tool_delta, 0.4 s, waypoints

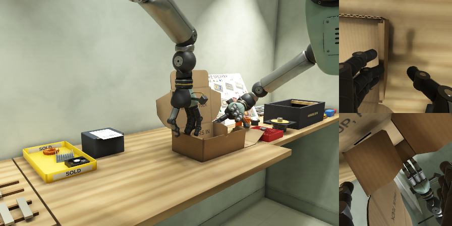R 219 232 1040, -66 26 -71, 54 -49 -68, 126, tips 0 -76 144, 23 74 146, 0 75 146, -23 75 146. L 47 222 842, 0 100 1, -78 1 -62, 34, tips 0 27 145, 23 -37 151, 0 -25 146, -23 -34 149. Base. Camera 321, 0 19 98, 100 0 0

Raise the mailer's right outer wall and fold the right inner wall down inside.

R501500490499500503500t500500500i500501500m500500500r500500500 L501494547500500500504t500500501i500511496m500496502r500508497 B500500500
